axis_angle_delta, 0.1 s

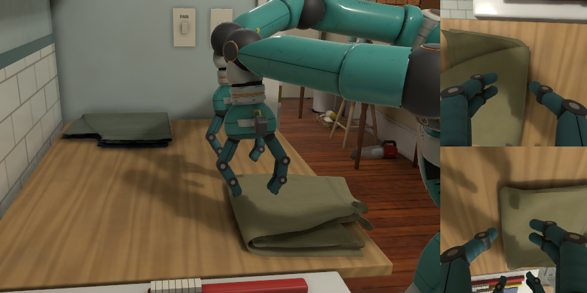R 559 -30 92, -9 18 -98, -100 -4 9, 47, tips 0 -33 146, 12 32 147, -12 31 147. L 553 125 91, -9 17 -98, 100 3 -9, 47, tips 0 33 146, 12 -32 147, -12 -32 147. Base. Camera 700 824 412, -11 -94 -33, -99 11 2

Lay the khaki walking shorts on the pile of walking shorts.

right position: -0.6 1.1 0.0; rotation: 0.00 0.00 1.00 1.0; gripper: 4.7; thumb: 0.0 -0.1 0.0; index: 0.0 0.0 0.0; middle: 0.0 0.0 0.0
left position: -0.9 1.2 0.0; rotation: 0.00 0.00 1.00 1.5; gripper: 4.7; thumb: 0.0 0.0 0.0; index: 0.0 0.0 0.0; middle: 0.0 0.0 0.0
base: 0.6 -0.1 -0.8
